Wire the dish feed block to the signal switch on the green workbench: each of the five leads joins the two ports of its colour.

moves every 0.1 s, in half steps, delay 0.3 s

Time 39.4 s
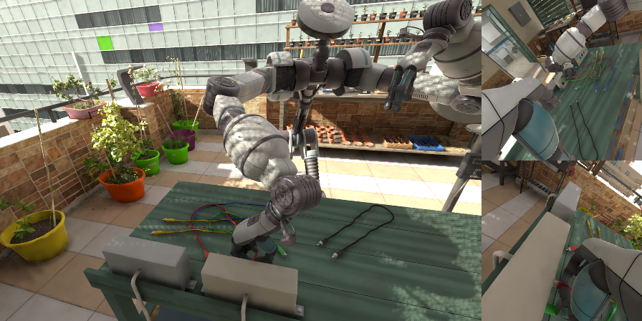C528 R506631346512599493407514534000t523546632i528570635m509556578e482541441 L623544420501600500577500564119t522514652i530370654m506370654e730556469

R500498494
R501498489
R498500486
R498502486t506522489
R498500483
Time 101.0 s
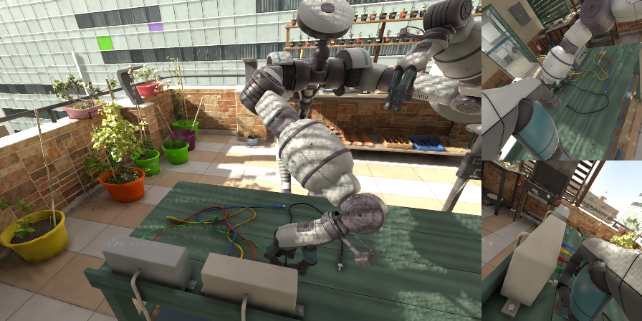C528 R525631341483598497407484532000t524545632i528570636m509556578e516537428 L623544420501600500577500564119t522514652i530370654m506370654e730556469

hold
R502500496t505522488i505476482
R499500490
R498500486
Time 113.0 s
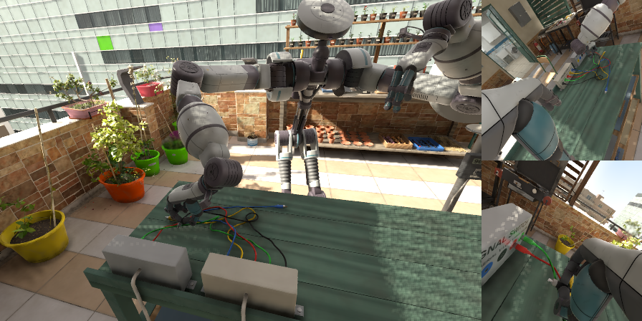C528 R449628384484599501407485535000t524545632i528570635m508556579e447530471 L623544420501600500577500564119t522514652i530370654m506370654e730556468

R499500496
R490500485e503510495
R478504469500498500500e506522489
R461510441501496502500e522522473
R451514420503496500500
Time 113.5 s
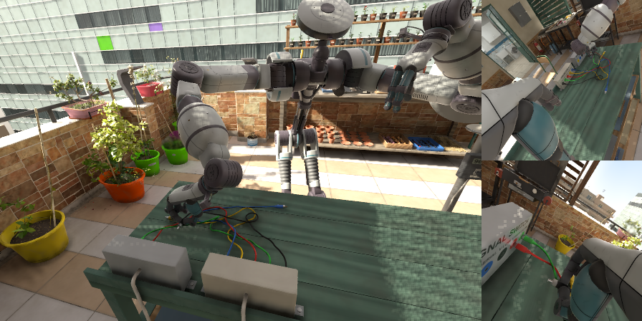C528 R448628384484599501407485535000t524545632i528570635m508556579e448530471 L623544420501600500577500564119t522514652i530370654m506370654e730556468

R460512418501496502500
R476508433
R490504458498498501500
R494498478
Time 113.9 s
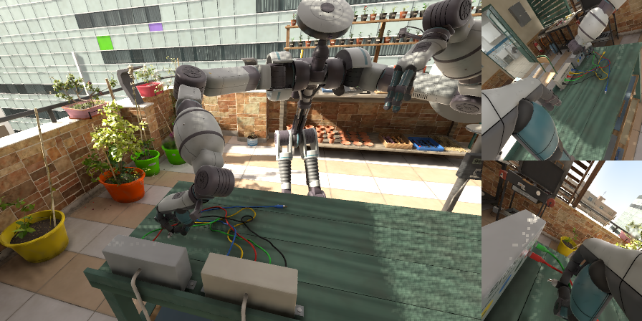C528 R442630374484599502407484533000t524545632i528570635m508556579e452534465 L623544420501600500577500564119t522514652i530370654m506370654e730556469

hold
R499500498
hold
hold
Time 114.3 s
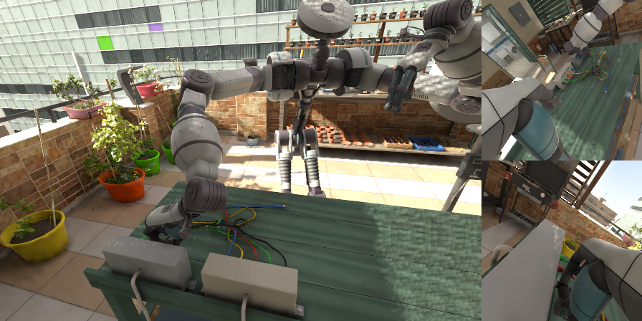C528 R438631364484599502407484532000t524545632i528570635m508556579e458537458 L623544420501600500577500564119t522514652i530370654m506370654e730556469

hold
R500500494
R498500489
R497502484
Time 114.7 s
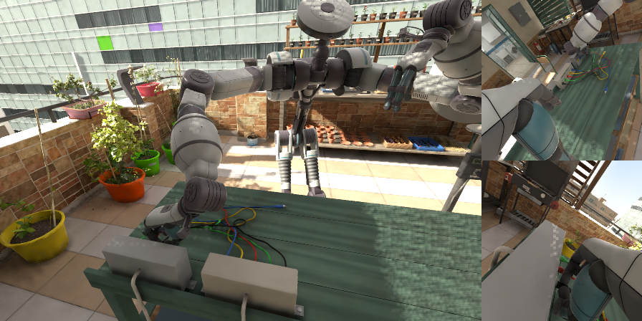C528 R438631364484599502407484532000t524545632i528570635m508556579e458537458 L623544420501600500577500564119t522514652i530370654m506370654e730556469

R497500484
R498500483
R498498480t505521490i506476482
R499500474
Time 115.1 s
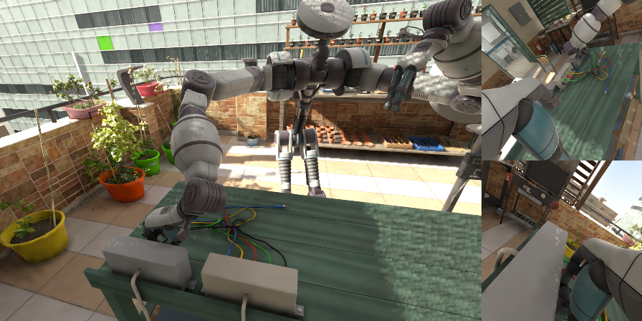C528 R438631362484599502407484532000t524545632i528570635m508556579e460538457 L623544420501600500577500564119t522514652i530370654m506370654e730556469

R502500472
R501502477t505523487i505477485
hold
R501500483
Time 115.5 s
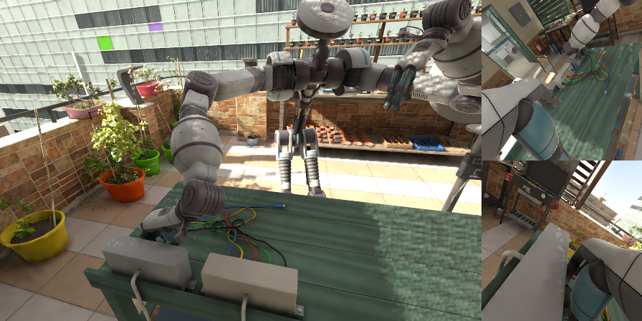C528 R437631359484599502407484532000t523545632i527570635m508556579e462539455 L623544421501600500577500564119t522514652i530370654m506370654e730556469

hold
hold
R502502496
R500502506
R500502506
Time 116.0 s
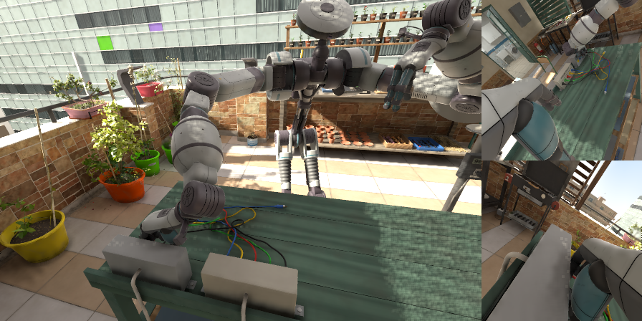C528 R437631359483599501407484533000t521546632i527571636m508556579e462539455 L623544421501600500577500564119t522514652i530370654m506370654e730556469

hold
hold
hold
Rt502512494i502487493
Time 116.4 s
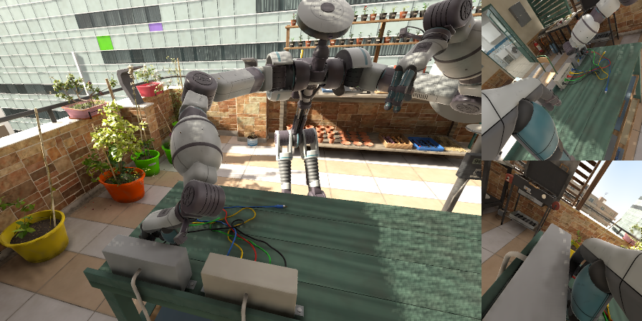C528 R437631359484599501407484532000t523546632i527570635m508556579e461538456 L623544420501600500577500564119t522514652i530370654m506370654e730556469

R500500500t499500500i500499500
R500500500t500499500i501500500
R499500498i500501500
R499500498t500500499
R499498498t500499499i499501499
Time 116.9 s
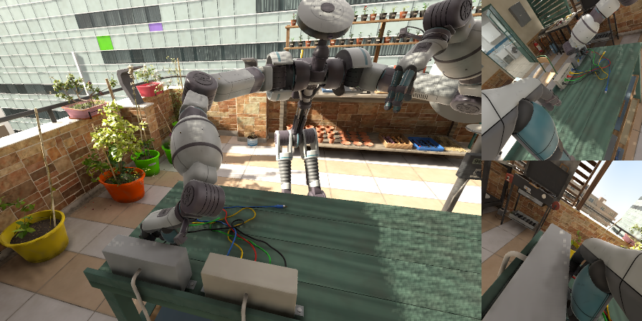C528 R437631359484599501407484532000t522545633i527571636m508556579e461538456 L623544420501600500577500564119t522514652i530370654m506370654e730556469

R499496498t501496499i500505499m500500501
R500492500t501492501i499509499m500499506
R501486502t501494501i499506500m500500507
R502476506t501498501m500500507
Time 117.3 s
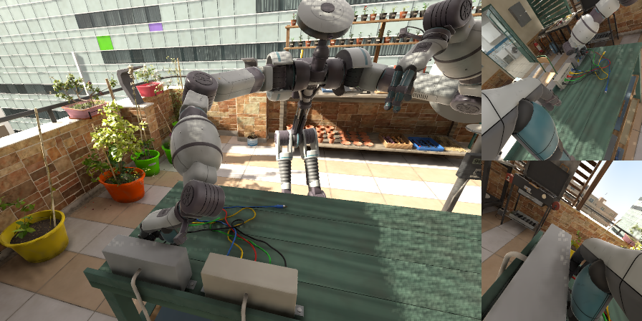C528 R437631359484599502406484532001t522543632i527573635m508556579e461538456 L623544420501600500577500564119t522514652i530370654m506370654e730556469

R506458510500498500500m500500507
R513438518500494500500m500499506
R531420532500482497500m500499505
R551414546502470496500m500500502
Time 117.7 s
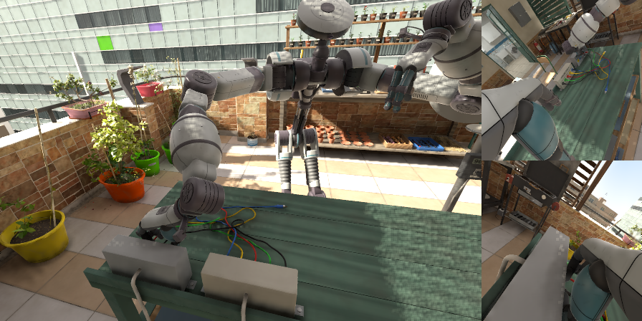C528 R437627360483599502406484532010t524537633i526580635m508556587e459535457 L623544420501600500577500564119t522514652i530370654m506370654e730556469

R573422559500460494500m500500501e437450580
R587440562500452494500e438462581
R596458564502446493500e447478582
R599474564505442493500e450496576
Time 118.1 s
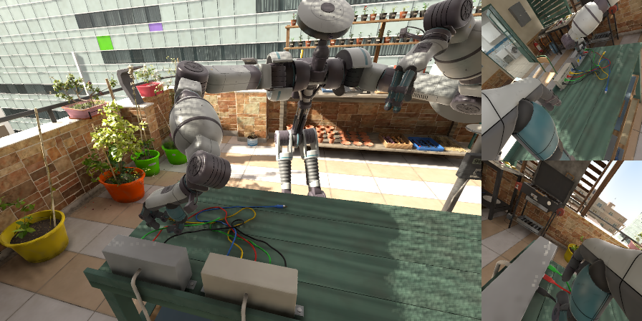C528 R445611367484599499403485517009t524537633i526580635m508555592e449525470 L623544420500600500577500564119t522514652i530370654m506370654e730556469

R601486563505440493500e451522572
R601490560505440493500e456530568
R598496560505438493500e463526564
R598500557505438493500e471518555
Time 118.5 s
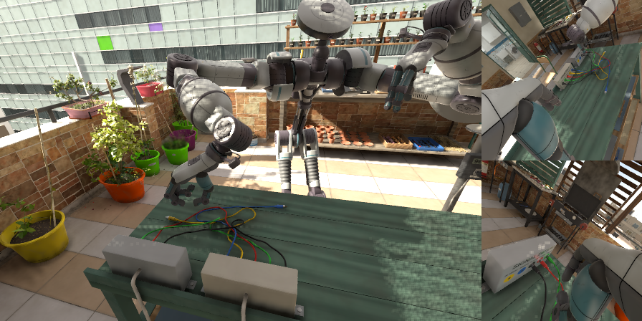C528 R464603380488599494403487479009t524537633i526580635m508555592e438524486 L623544420500600500577500564119t522514652i530370654m506370654e730556469

R600506559505438493500e474516552
R601510558506438492500e479518545
R601518558506438492500e483518539
R601526558506438495500e485516529
